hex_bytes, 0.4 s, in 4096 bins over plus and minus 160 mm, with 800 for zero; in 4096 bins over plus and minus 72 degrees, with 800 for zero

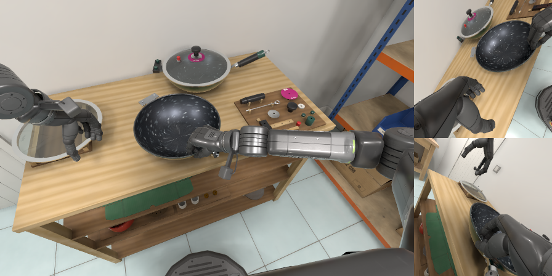R -37 546 363, -30 94 16, -83 -34 45, 0, tips 20 41 124, 24 58 127, 6 47 123, -10 43 56, -22 42 51. L -310 428 308, -4 96 -26, -17 -26 -95, 67, tips 15 -6 124, 21 -88 126, 4 -87 125, -12 -88 122, -27 -87 110. Base. Head -10 52. Camera 630, 0 79 61, 100 0 0

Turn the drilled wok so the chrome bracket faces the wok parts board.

70C7EC7FD7F98706F4FEF7EF7FC7FE8048028027FE80280D8008008008008008007FD7FC8018008008004E7800800800800800800800800800800800800800800800800800800800800
